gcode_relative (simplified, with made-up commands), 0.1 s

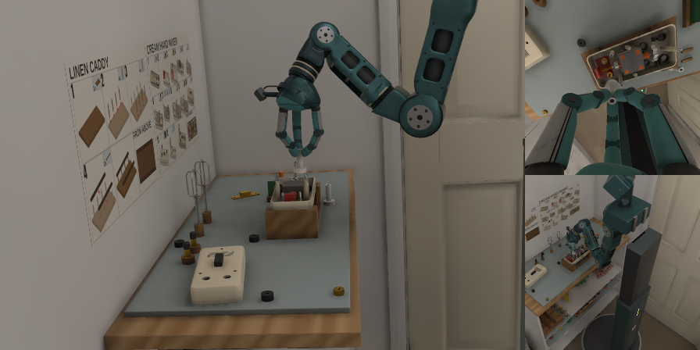R 428 -14 197, 4 1 -100, -76 -65 -4, 7, tips 0 -12 151, 10 6 151, -10 6 151. Base. Camera 309 1444 527, 13 -96 -25, -99 -12 -8

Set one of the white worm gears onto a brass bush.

G91 G1 X1.8 Y2.0 Z-10.2 A-0.5 B0.4 C-0.1 S0.0
M100 (middle) -0.6 -1.2 -0.4
